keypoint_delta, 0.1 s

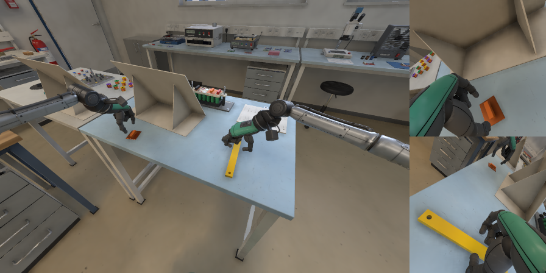R 120 423 396, -1 100 0, -94 -1 34, 24, tips 17 19 107, 17 73 108, 6 44 75, -10 40 66, -22 39 60. L -338 392 512, 0 100 -1, -12 -1 -99, 33, tips 15 -14 124, 15 -80 125, 6 -44 74, -10 -40 66, -21 -39 59. Base. Head 6 35. Camera 450, -1 67 74, 100 1 0

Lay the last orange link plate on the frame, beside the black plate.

R500500499497500502505500499t500502500i500500500m500500500r500500500l500500500 L498506501499501506498501497t500500500i500500500m500500499r500500500l500501500 B500500500 E500499
